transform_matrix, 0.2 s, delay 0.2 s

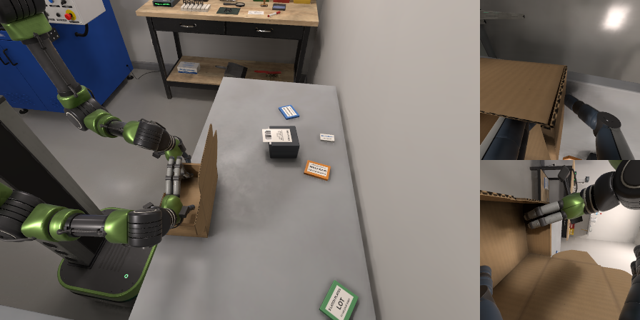R 556 8 125, 0 98 -17, -15 17 97, 126, tips 0 -103 127, 12 102 128, -12 102 129. L 513 120 24, 35 -13 -93, -2 99 -14, 3, tips 0 13 144, 12 -8 145, -12 -8 145. Base. Camera 803 -412 753, -11 65 -75, 99 17 0
right matrix: -0.989 -0.150 0.000 0.556 -0.026 0.171 0.985 0.008 -0.148 0.974 -0.173 0.125; gripper: 0.126; thumb: 0.000 -0.103 0.127; index: 0.012 0.102 0.128; middle: -0.012 0.102 0.129
left matrix: -0.935 -0.016 0.354 0.513 -0.066 0.989 -0.130 0.120 -0.349 -0.145 -0.926 0.024; gripper: 0.003; thumb: 0.000 0.013 0.144; index: 0.012 -0.008 0.145; middle: -0.012 -0.008 0.145
base: 0.000 0.000 0.000

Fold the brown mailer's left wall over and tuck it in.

right matrix: -0.989 -0.150 0.000 0.552 -0.031 0.205 0.978 0.028 -0.147 0.967 -0.208 0.095; thumb: 0.000 -0.102 0.126; index: 0.012 0.102 0.129; middle: -0.012 0.103 0.128
left matrix: -0.935 -0.018 0.353 0.514 -0.068 0.989 -0.130 0.120 -0.347 -0.146 -0.926 0.023; gripper: 0.000; thumb: 0.000 -0.007 0.134; index: 0.012 0.010 0.136; middle: -0.012 0.011 0.135
